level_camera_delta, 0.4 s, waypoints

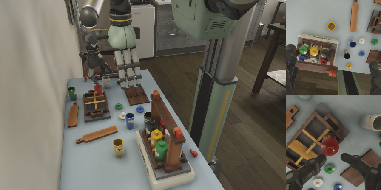R -232 518 895, 2 100 7, 44 -7 90, 25, tips 0 -22 144, 23 86 141, 0 21 146, -23 88 140. L -60 293 552, 0 100 0, -36 0 93, 126, tips 0 76 145, 23 -74 147, 0 -74 147, -23 -74 147. Base. Camera 657, 0 57 82, 100 0 0

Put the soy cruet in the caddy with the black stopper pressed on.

R561475552499560501506t500498501i500516489m500503501r500512491 L500500500
